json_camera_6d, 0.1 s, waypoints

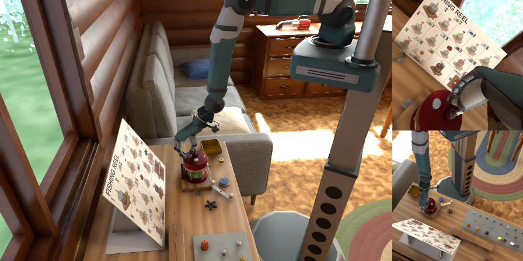R -39 95 1149, 2 87 49, -99 7 -8, 7, tips 22 35 124, 21 59 125, 4 55 123. Base. Camera 839, -1 -84 -54
{"arm": {"position": [-0.039, 0.095, 1.149], "rotation": [0.102, 0.481, -0.871, -0.994, 0.069, -0.079], "gripper": 0.007, "thumb": [0.022, 0.035, 0.124], "index": [0.021, 0.059, 0.125], "middle": [0.004, 0.055, 0.123]}, "base": [0.000, 0.000, 0.000]}

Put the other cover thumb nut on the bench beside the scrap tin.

{"arm": {"position": [-0.039, 0.093, 1.148], "rotation": [0.103, 0.480, -0.871, -0.994, 0.071, -0.079], "gripper": 0.000, "thumb": [0.022, 0.045, 0.121], "index": [0.020, 0.050, 0.121], "middle": [0.004, 0.054, 0.123]}, "base": [0.000, 0.000, -0.001]}
